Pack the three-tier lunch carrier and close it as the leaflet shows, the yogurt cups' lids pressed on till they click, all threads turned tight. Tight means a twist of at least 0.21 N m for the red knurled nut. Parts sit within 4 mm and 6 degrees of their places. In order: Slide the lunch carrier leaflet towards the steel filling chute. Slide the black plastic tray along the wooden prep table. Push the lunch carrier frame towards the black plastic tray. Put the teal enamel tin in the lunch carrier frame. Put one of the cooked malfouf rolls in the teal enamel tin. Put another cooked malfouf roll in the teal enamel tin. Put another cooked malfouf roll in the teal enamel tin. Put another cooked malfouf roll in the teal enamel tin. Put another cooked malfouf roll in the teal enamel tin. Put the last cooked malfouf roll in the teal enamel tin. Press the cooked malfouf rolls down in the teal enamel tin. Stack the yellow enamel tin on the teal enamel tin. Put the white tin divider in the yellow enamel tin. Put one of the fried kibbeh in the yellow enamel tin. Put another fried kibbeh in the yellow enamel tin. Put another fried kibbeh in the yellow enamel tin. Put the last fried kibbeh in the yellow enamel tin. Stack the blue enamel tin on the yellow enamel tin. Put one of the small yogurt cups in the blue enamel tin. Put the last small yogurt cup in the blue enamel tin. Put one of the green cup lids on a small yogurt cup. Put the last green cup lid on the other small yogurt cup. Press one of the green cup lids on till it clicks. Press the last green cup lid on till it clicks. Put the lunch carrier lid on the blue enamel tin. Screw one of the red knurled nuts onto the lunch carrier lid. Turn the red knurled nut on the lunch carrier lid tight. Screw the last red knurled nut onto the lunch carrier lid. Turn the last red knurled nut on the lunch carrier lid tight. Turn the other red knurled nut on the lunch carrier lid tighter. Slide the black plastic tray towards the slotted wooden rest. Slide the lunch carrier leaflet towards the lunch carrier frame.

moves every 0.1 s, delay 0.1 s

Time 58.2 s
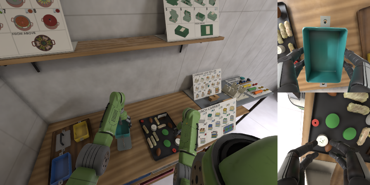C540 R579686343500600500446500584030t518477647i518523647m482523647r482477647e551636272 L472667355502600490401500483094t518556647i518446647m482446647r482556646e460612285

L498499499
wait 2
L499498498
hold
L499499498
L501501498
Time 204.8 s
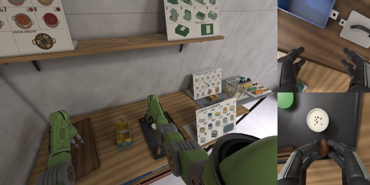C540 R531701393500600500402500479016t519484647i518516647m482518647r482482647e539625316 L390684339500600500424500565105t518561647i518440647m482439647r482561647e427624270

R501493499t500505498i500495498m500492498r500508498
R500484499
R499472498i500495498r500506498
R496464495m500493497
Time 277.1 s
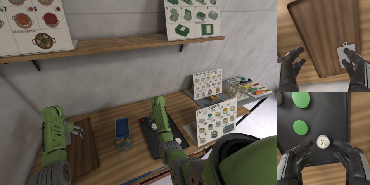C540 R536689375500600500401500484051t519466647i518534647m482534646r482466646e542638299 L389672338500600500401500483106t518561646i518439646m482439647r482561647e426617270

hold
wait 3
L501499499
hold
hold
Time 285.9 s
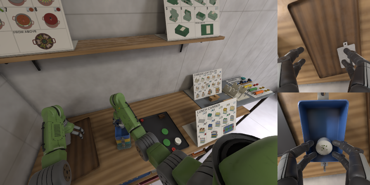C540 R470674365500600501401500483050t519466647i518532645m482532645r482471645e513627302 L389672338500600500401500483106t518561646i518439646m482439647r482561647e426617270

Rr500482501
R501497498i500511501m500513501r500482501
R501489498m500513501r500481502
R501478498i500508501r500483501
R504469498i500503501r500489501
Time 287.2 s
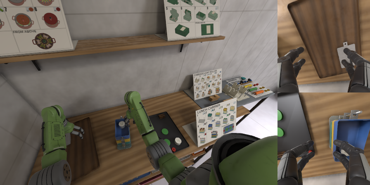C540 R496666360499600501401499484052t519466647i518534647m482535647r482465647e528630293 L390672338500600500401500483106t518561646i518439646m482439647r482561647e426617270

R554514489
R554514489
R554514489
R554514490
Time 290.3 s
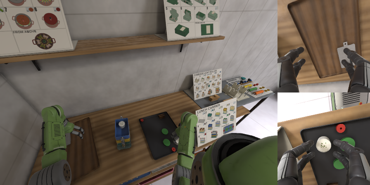C540 R580696343500600499401500484052t519466647i518534647m482535647r482466647e552643272 L389672338500600500401500483106t518561646i518439646m482439647r482561647e426617270

R500505499
hold
hold
Rt500503500i500497500m500497500r500503500
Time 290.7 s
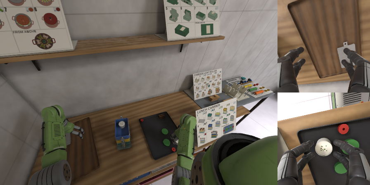C540 R580700343500600500401500484052t519466647i518534647m482535647r482466647e551644272 L389672338500600500401500483106t518561646i518439646m482439647r482561647e426617270

Rt500505500i500495500m500495500r500506500
Rt500505500i500495500m500495500
Rt500506500i500495500m500495500r500506500
Rt500506500i500495500m500495500r500506500
Rt500506500i500495500m500495500r500506500
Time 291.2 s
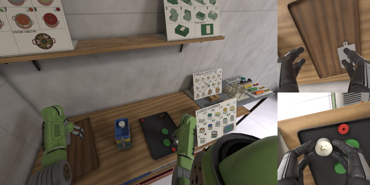C540 R580700343500600500401500484042t519471647i518529647m482530647r482471647e551644272 L389672338500600500401500483106t518561646i518439646m482439647r482561647e426617270

Rt500506500i500495500m500495500r500506500
Rt500506500i500495500m500495500r500506500
Rt500502499i500498499m500499499r500502499
Rt500504498i500493498m500494498r500507498
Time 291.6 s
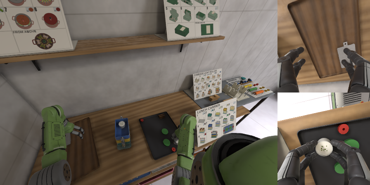C540 R580700343500600500401500484033t519477647i518526647m482526647r482477647e551644272 L389672338500600500401500483106t518561646i518439646m482439647r482561647e426617270

Rt500508497i500487496m500488497r500511496
Rm500489497
R500498499i500488497
R500493499t499506498i500491497m500493498r500508497
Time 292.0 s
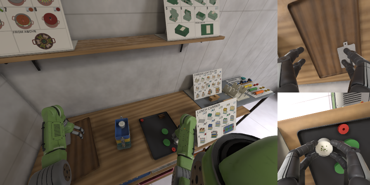C540 R580700343500600500401500484031t519478647i518525647m482524646r482478647e551644272 L389672338500600500401500483106t518561646i518439646m482439647r482561647e426617270

R500486499
R499474499
R496464499t500505498i500492498m500494498r500506498
R486464500m500493498r500507498
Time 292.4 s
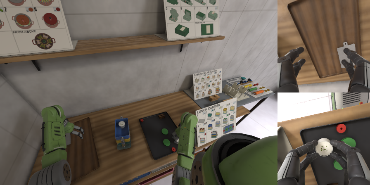C540 R580694343500600500401500484031t519478646i518525646m482524646r482478646e551643272 L389672338500600500401500483106t518561646i518439646m482439647r482561647e426617270

R474468500t500506498i500491498m500492498r500508498
R462473500t500507498i500490497m500491498r500509497
R454475501i500489497r500510497
R451476501
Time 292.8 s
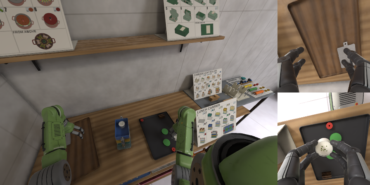C540 R567679344501600500401501484031t519478646i518525646m482524646r482478646e548638272 L389672338500600500401500483106t518561646i518439646m482439647r482561647e426617270

R452477500t499507498
R452477500
R451477501
R451478501
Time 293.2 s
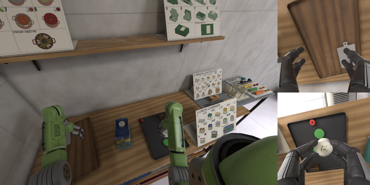C540 R549670344501600500401501485031t519478646i518525646m482524646r482478646e546635272 L389672338500600500401500483106t518561646i518439646m482439647r482561647e426617270

R451479500
R450481500
R449484500500499501500
R449488500
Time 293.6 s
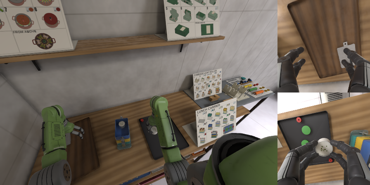C540 R527661345501600500401501485031t519478646i518525646m482524646r482478646e541626275 L389672338500600500401500483106t518561646i518439646m482439647r482561647e426617270

R449491501
R448494501
R447497501
R447498501
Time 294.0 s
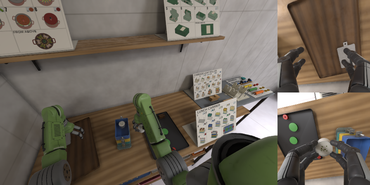C540 R502657346501600500401501484031t519478646i518525646m482524646r482478646e531622282 L389672338500600500401500483106t518561646i518439646m482439647r482561647e426617270

R449499500
R452499500
R458499500
R470499500
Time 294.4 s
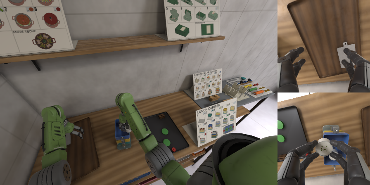C540 R480657347501600500401501484031t519478646i518525646m482524646r482478646e521622289 L390672338500600500401500483106t518561646i518439646m482439647r482561647e427617270

R482499500
R493499499
Rt500506499i500491498m500492498r500507499
Rt500505499i500492498m500494498r500506499
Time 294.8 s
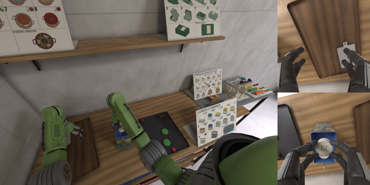C540 R473657347501600500401501484031t519478646i518525646m482524646r482478646e518622290 L390672338500600500401500483106t518561646i518439646m482439647r482561647e427617270

hold
R501499500
hold
hold
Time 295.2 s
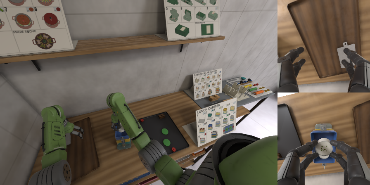C540 R473657347500600500401500484031t519478647i518525646m482524646r482478647e518622290 L390672338500600500401500483106t518561646i518439646m482439647r482561647e426617270

hold
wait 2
R502499499
R503499499
hold
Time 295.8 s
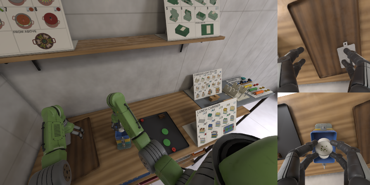C540 R473657347500600500401500484031t519478647i518525646m482524646r482478647e518622290 L390672338500600500401500483106t518561646i518439646m482439647r482561647e427617270

hold
hold
R501503499
R501509499
R501519498e501509498
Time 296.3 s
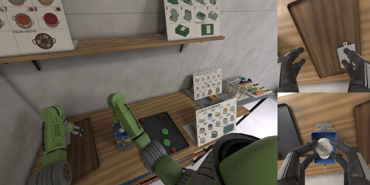C540 R474659347500600500401500484031t519478647i518525646m482524646r482478647e518623290 L390672338500600500401500483106t518561646i518439646m482439647r482561647e427617270

R501526499e503509495
R501529499e503513497 Le499499502
R501526499t499507498i500491498m500493499r500508498
R501519499i500490498m500492498r500510497
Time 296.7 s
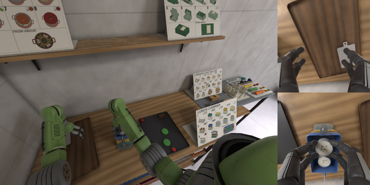C540 R473669347501600500401500484031t519478647i518525646m482524646r482478647e519627289 L390671338500600500401500483106t518561646i518439646m482439647r482561647e427616270

R501511499t499508498i500489497m500491498
hold
hold
hold
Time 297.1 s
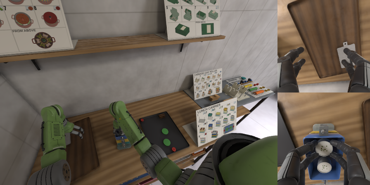C540 R473674347500600500401500484031t519478647i518525646m482524646r482478647e520630288 L390671338500600500401500483106t518561646i518439646m482439647r482561647e426616270

R501500499t500504499i500495499m500495499r500505499 Lt500494500i500507500m500506500r500494500
Rt500499500i500499500m500499500r500501500 Lt500488500i500512500m500511500r500489500
Ri500501500m500501500r500499500 Lt500488500i500513500m500512500r500488500
Rt500498500i500502500m500502500r500498500 Li500513500m500512500r500488500
Rt500498500i500503500m500503500r500497500 Lt500496500i500513500m500512500r500488500
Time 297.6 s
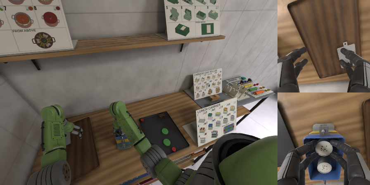C540 R473674347500600500401500484033t519476647i518525647m482524646r482478647e520630288 L390671338500600500401500483086t518551646i518449646m482448647r482552647e426616270

Rt500498500i500504500m500504500r500496500 Lt500497500i500513500m500512500r500488500
Rt500491500i500511500m500511500r500488500 Lt500495500i500512500m500512500r500488500
Rt500489499i500516499m500517500r500482499 Lt500492500i500512500m500512500r500488500
Ri500518499m500519500r500479499 Lt500491500i500505500m500511500r500490500
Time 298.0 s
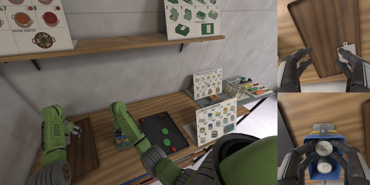C540 R473674347500600500401500484040t519470647i518526647m482526646r482478646e520630288 L390671338500600500401500483064t518545646i518465646m482463647r482537647e426616270

R500499499t500496500i500520500m500521500r500476500 Lt500489500i500505500m500505500r500495500
Ri500517500m500518500r500478500 Lt500488500i500503500m500504500r500496500
Rt500498501i500516500m500517500r500480500 Lt500497500i500506499m500506499r500494499
Rt499497500i500516500m500517500r500479500 Lt500491498i500517496m500518496r500483496
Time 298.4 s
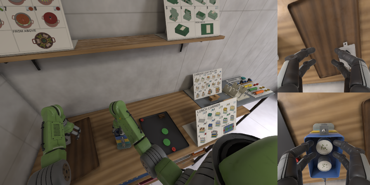C540 R473672348500600501401500483052t519465647i518534646m482534646r482470645e519630289 L389671338500600500401500483047t518533646i518470646m482470647r482530647e426616271

Ri500516500m500517500r500479500 Lt500497500i500500501m500501500r500499500
R500502498i500517500m500517500r500478500 Lt500491498i500509498m500508498r500492498
R501497498m500518500r500478501 Lt500501501i500492502m500491502r500509502
R501486498r500478501
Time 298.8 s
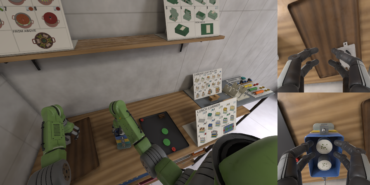C540 R473672348499600501401500483056t518464646i518536646m482536646r482467645e519629289 L389671338500600500401500483033t518526646i518478646m482479645r482522645e426616271

R500473498t501498500i500514500
R505469499t501500500i500499500m500500501r500499500
R514474501t500501500i500488500m500488500r500511500e505479501 Lr500501500e499500501
R527484504r500513500
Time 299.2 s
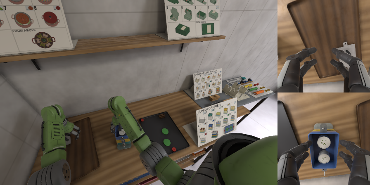C540 R474662347500600500401500483072t518462646i518551646m482551646r482448646e520624289 L390671338500600500401500483039t518528646i518473646m482473647r482528647e427616270

R539493508t500501500i500499501m500499500r500501501
R548500510t500505499i500495500m500497500r500505500
R552500511t500501500i500498500r500503500
R553502511i500495500m500495500r500505500
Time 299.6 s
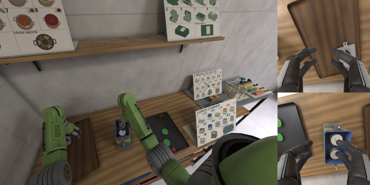C540 R489660351500600500401500484061t518464646i518541647m482542647r482458647e527622288 L390673338500600500401500483040t518528646i518472646m482472647r482528647e426618270

R553505510i500499500m500498500r500501500
R551511510i500498500m500497500r500502500
R550516510t500499500
R547522509
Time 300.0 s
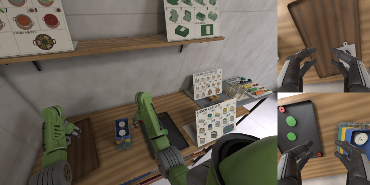C540 R511663355499600500401499484057t518465646i518537646m482538647r482462647e535624285 L389673338500600500401500483040t518528646i518472646m482472647r482528647e426618270

R545527509r500501500
R544529509
R543529509
R543530508
